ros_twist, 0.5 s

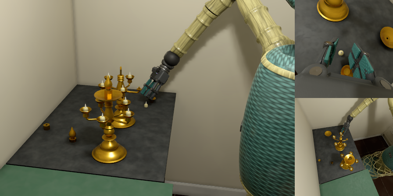R 749 -400 76, 34 54 -77, 84 -54 -1, 41. Camera 98 1031 772, 38 -83 -42, -90 -43 3

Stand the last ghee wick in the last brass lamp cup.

twist: {linear: {x: 0.013, y: 0.021, z: -0.064}, angular: {x: 0.00, y: 0.00, z: 0.00}}
gripper: {position: 0.041}
